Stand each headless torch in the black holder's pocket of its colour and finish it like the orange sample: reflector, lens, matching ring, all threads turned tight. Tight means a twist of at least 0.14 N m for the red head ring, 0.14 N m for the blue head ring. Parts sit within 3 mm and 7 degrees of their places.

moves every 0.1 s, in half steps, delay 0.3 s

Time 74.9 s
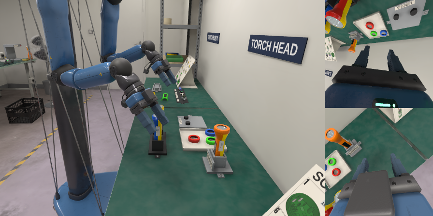C520 R496573401557574465448500414066e396544461 L511564512556574463554501584053e415543574

B516480431
B515481430
B515482433
B514483439
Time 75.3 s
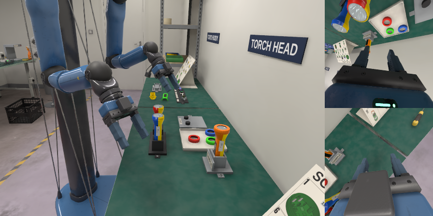C520 R479574378551574457435500424066e389544453 L512564485549574455567500574053e427543561

B512485447
R501498502 B509489459
B506493472
B503497487
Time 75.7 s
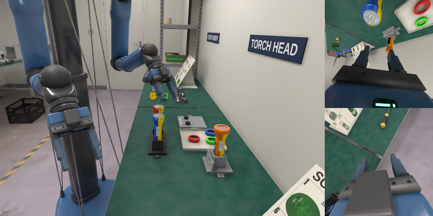C520 R448574350540574446419500441066e379544446 L504564447538575445582500557053e439543543

hold
hold
hold
hold
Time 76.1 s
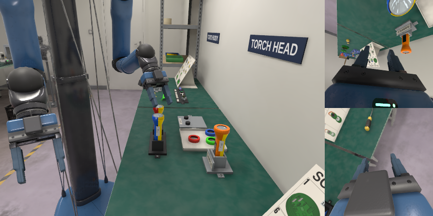C520 R434574341535574443414501449066e374544443 L499565432532575442587500549053e442543534

hold
hold
hold
hold
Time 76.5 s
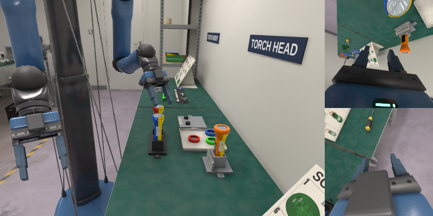C520 R434573342535574443414500448066e374544443 L499564434532574442587501549053e442543534

hold
L509506510501494504500
L520514517502486508500
L534524530504476513500
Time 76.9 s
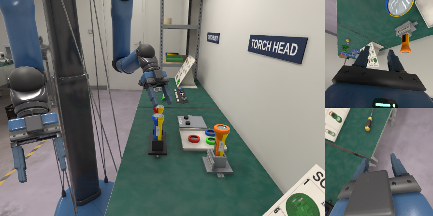C520 R434574342535574443414500448066e374544443 L499564433532575442587500549053e442543534

L548534542506466521503
L561542553505456526500
L571548563506448527504
L571548565506444527500
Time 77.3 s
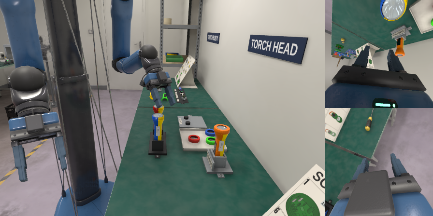C520 R434573342535574443414500448066e374544443 L502567436533577445583504555053e442543533

L569548565506444527505
L569550565506444527500
L569550563505444526500
L568548561505444526500
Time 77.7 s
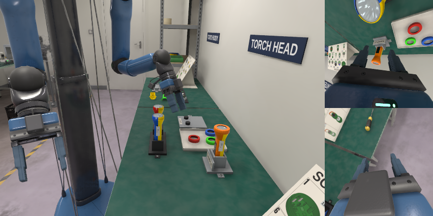C520 R434573342535574443414500448066e374544443 L518578450534587463552516584057e443544526

L566546562505442524500
L567546564505442524503
L566546562505444524500
L566546560504444522500
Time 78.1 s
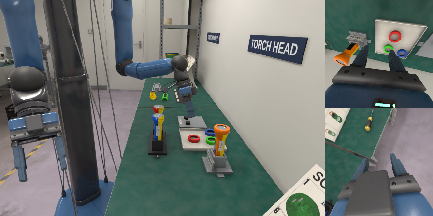C520 R434574342535574443414500448066e374544443 L534589464527594479508519598058e451544518

L563546559506442521500
L560542555506446521500
L555536551505452517500
L543530539504462513500
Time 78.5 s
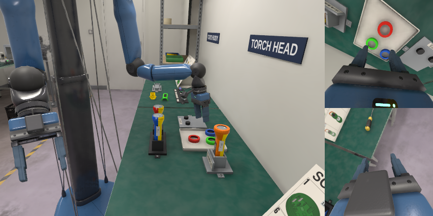C520 R434574342535574443414500448066e374544443 L549600478515599492462513591061e466543512

L529526527503472510500
L515532514501484504500
L504536505
L501524502500500500500
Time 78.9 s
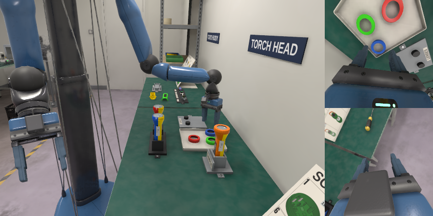C520 R434574342535574443414500448066e374544443 L560608488503600499432503573061e483538510

hold
hold
hold
L499512496500500500460
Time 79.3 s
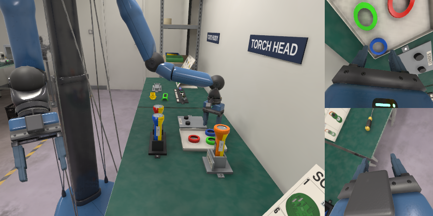C520 R434574342535574443414500448066e374544443 L563615491500600500425500566061e488536509

L499522496500500500460
L499514498500500500460
L498504499500500500460
L499500498500500500462
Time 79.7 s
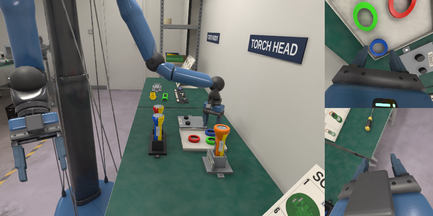C520 R434573342535574443414500448066e374544443 L563617490500600500425500566060e489536509

hold
hold
L498502501
L498512501
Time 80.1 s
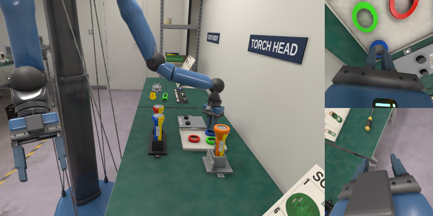C520 R434574342535574443414500448066e374544443 L563618490500600500425500566021e489535509

L498522501
L494520500
L487512500
L480502497
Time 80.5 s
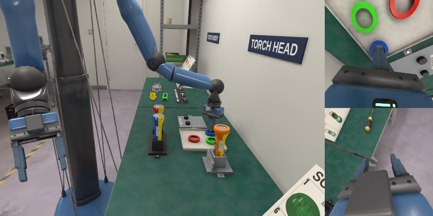C520 R434574342535574443414500448066e374544443 L563620490500600500425500566000e490535509

L480492497499500498510
L489484499500496500507
L498482501500488500519
L504484501500474500500
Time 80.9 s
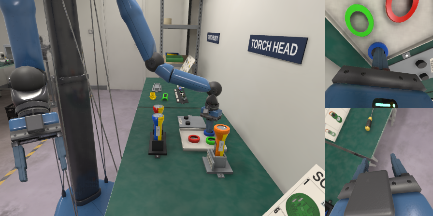C520 R434574342535574443414500448066e374544443 L560622489500600500425500566000e488536509

L502488501500462500535
L502488499500450500500
L500488500500442500536
L498488501500444500500
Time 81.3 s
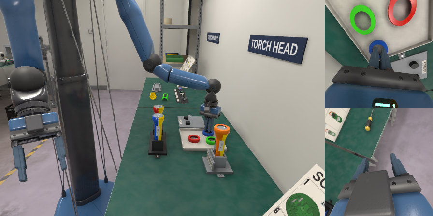C520 R434574342535574443414500448066e374544443 L559619490500600500416500554017e485537509

L498488501500452500513
L500490500500466500500
L500496500500478500500
L500498500500490500500
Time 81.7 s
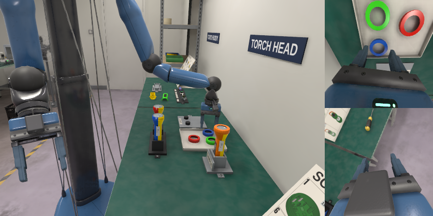C520 R434574342535574443414500448066e374544443 L559616490500600500401500516065e484538510

hold
L500500500500500500500
hold
hold
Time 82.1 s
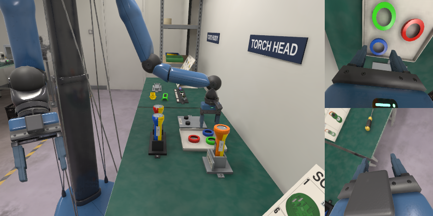C520 R434574342535574443414500448066e374544443 L559615489500600500400500501066e484538510

L500518500
L502538499
L502540499
L502530499
L500516500
hold
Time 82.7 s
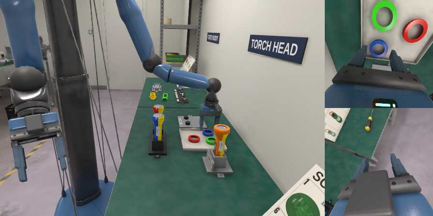C520 R434574342535574443414500448066e374544443 L559620489500600500400500501066e486537509

hold
L498500501500500500497
hold
hold
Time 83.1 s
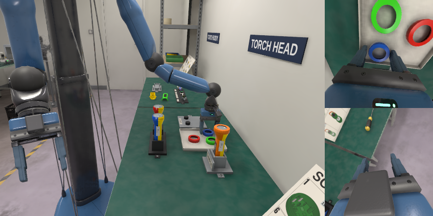C520 R434574342535574443414500448066e374544443 L560624489500600500400500502066e487536509

hold
L500498500500500500497
hold
L500500500500500500497
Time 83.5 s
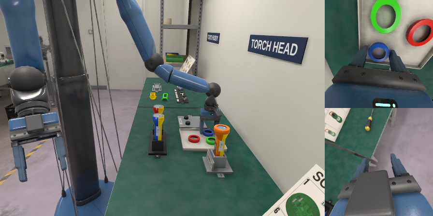C520 R434574342535574443414500448066e374544443 L559624489500600500400500502063e487536509

hold
L500500500500500500497
hold
hold
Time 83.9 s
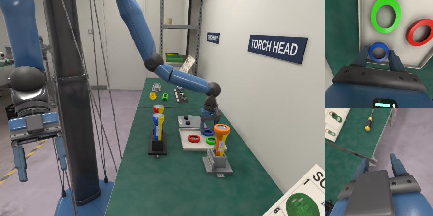C520 R434574342535574443414500448066e374544443 L559624489500600500400500502058e487536509

L500500500500500500497
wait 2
L500480500
L498458499
L485440492500498500497
L473430485
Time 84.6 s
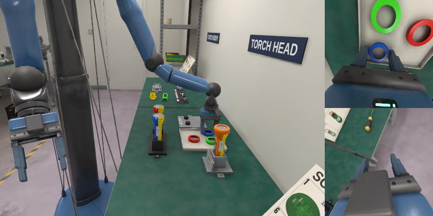C520 R434574342535574443414500448066e374544443 L559624489500600500400500502058e487536509

L452432472500496500500
L434440461500494500500
L427444459500494500500
L429444458500494500500
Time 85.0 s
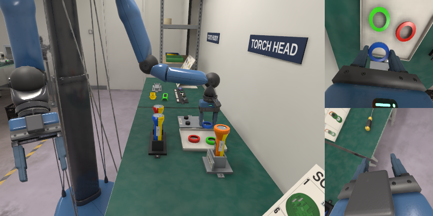C520 R434574342535574443414500449066e374544443 L555610487501600500400501500057e481539510

L429446456501494502500
L427446457499494502500
L427444457498494501500
L427444457500494500500
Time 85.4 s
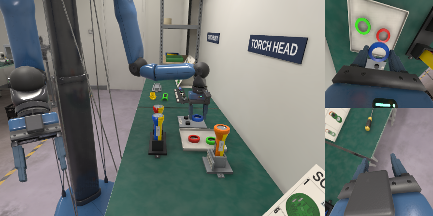C520 R434574342535574443414500449066e374544443 L540597478501600500400501495057e468543511

L427444457501494502500
L427446457498494501500
L426452453493494496500
L425462451490494495500
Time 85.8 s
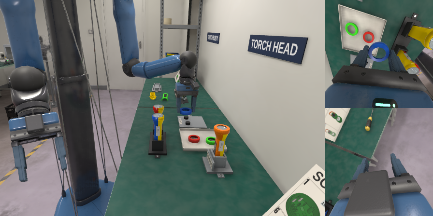C520 R434574342535574443414500449066e374544443 L523584468502600500400502491057e459544513

L421488452496494499500
L420510455501494504500
L435518463504496507500
L457518473504498505500
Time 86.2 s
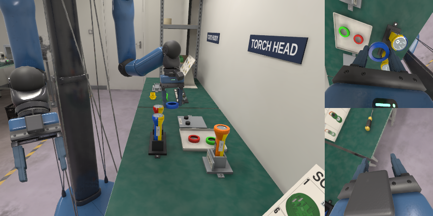C520 R434574342535574443414500449066e374544443 L507575458505600495401504486057e454544516

L479512485503498503500
hold
hold
hold
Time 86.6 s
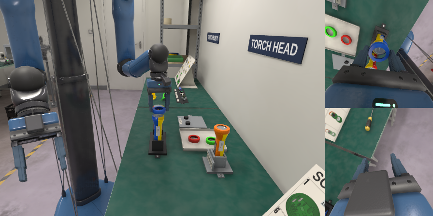C520 R434574342535574443414500449066e374544443 L494579451502600499401501484057e452544517

L498508501501500502500
L500516500
L500516500
L500514500
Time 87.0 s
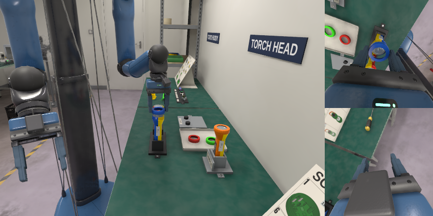C520 R434573342535574443414500448066e374544443 L494579451501600499401501483057e453544516

L500512500
L500510500
L498506501
hold
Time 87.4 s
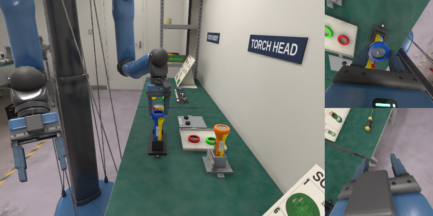C520 R434574342535574443414500448066e374544443 L494583451500600499401500483057e452544517

hold
L501502502
L501502502501508502500
L500502500501550502500
L500502500502594499500
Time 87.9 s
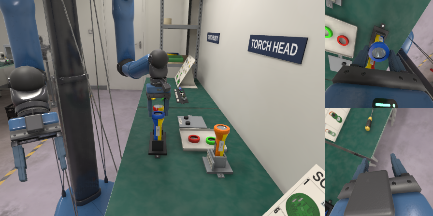C520 R434573342535574443414500448066e374544443 L494583451501600499401500483057e452544517

L500502500500614500500
L500502500500618500500
L500502500500618500500
L500502500500618500500
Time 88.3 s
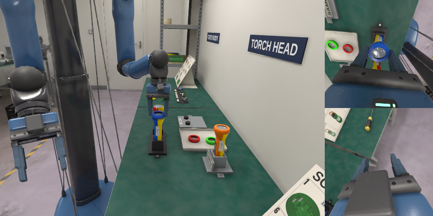C520 R434574342535574443414500448066e374544443 L494583451500600500400500509058e452544517

L500502500500618500500
L500502500500618500500
L500502500500618500500
L500502500499618498500
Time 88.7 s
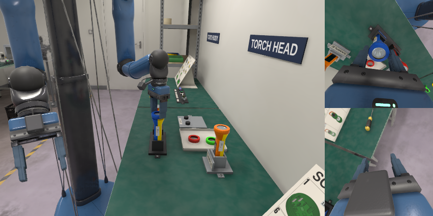C520 R434574342535574443414500448066e374544443 L494583451500600500455500589057e452544517

L499502498499618498500
L499502498500616500500
L500502500500618500500
L500502500500618500500
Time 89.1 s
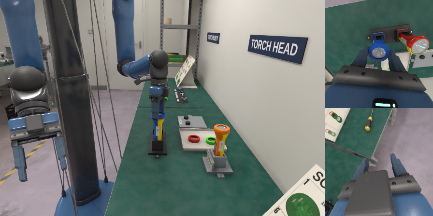C520 R434573342535574443414500448066e374544443 L494584451500600500531500595057e452544517

L499502498500618500500
L499502498500618500500
L500502500500618500500
L500504500500618500500
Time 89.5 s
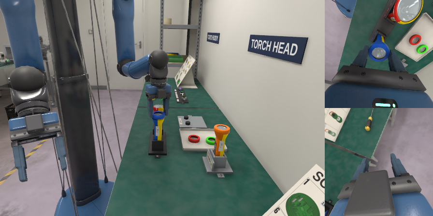C520 R434573342535574443414500448066e374544443 L494584451500600500594500535057e452544517

L500504500500618500500
L500502500500618500500
L500504500500618500500
L499504498500618500500
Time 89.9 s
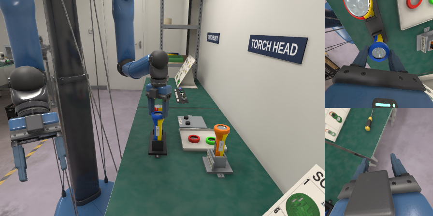C520 R434573342535574443414500448066e374544443 L494584451500600500580500440057e452544517

L500502500500618500500
L500504500500610500509
L500502500498568501500
hold
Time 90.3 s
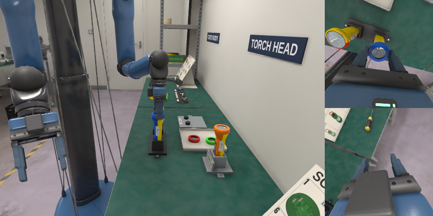C520 R434573342535574443414500448066e374544443 L494584451500600500513500401057e452544517

L499502498500504500500
hold
L500500500
L500500500500492500500
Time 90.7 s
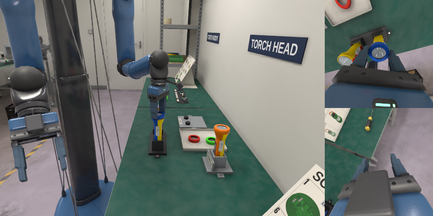C520 R434574342535574443414500448066e374544443 L494584451500600500452500412057e452544517

L500500500500450500500
L500498500499406498500
L500498500500386500500
L500500500500384500500
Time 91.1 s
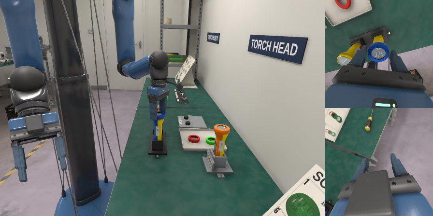C520 R434574342535574443414500448066e374544443 L494584451500600500453500412066e452544517

L500500500500384500500
L500500500500384500500
L500500500500384500500
L500500500500384500500
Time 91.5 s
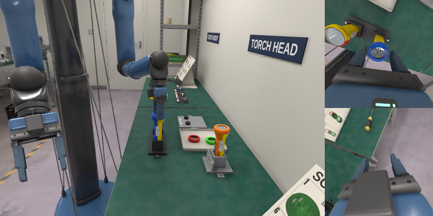C520 R434573342535574443414500448066e374544443 L494584451500600500520500402066e452544517

L500498500500382500500
L501498502500382500500
L500500500500384500500
L498500501500384500500
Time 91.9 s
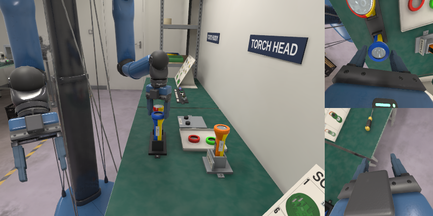C520 R434574342535574443414500448066e374544443 L494584451500600500589500454066e452544517

L500498500500384500500
L500500500500384500500
L500500500498384501500
L500500500498384501500
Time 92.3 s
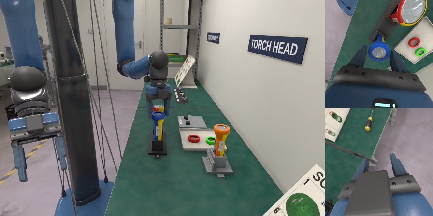C520 R434574342535574443414500448066e374544443 L494584451500600500586500552066e452544517

L500498500500384500500
L500498500500384500500
L500500500500384500500
L498500501500384500500
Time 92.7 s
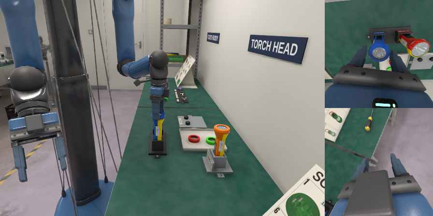C520 R434574342535574443414500448066e374544443 L494584451500600499513500599066e452544517

L500500500500382500500
L501500502500382500500
L500498500498384501500
L500498500498392501497
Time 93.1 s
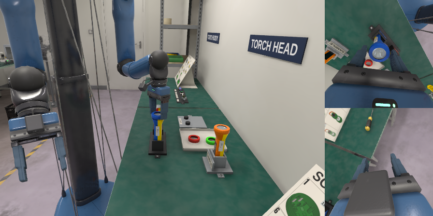C520 R434574342535574443414500448066e374544443 L494584451500600500431500572066e452544517

L500500500500434500500
L498500501500478500500
hold
L500500500500500500497
